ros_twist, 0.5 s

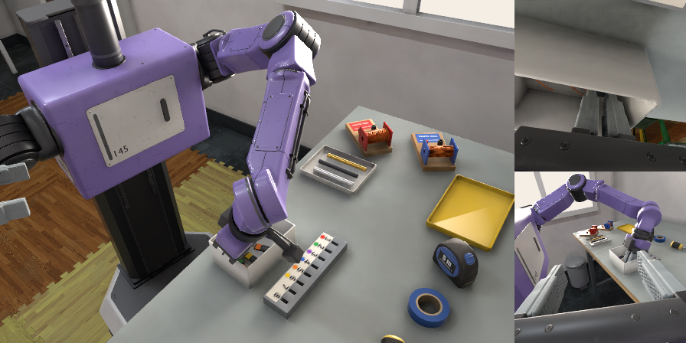R 298 -266 1037, 26 96 -13, 96 -25 9, 94. L 467 -14 822, -40 -7 -91, 17 -99 0, 11. Camera 917 -266 1452, -62 45 -65, 64 77 -7

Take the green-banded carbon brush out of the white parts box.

right_twist: {linear: {x: 0.000, y: 0.000, z: 0.000}, angular: {x: 0.00, y: 0.00, z: 0.00}}
right_gripper: {position: 0.094}
left_twist: {linear: {x: -0.001, y: 0.000, z: 0.093}, angular: {x: 0.00, y: 0.00, z: 0.00}}
left_gripper: {position: 0.007}
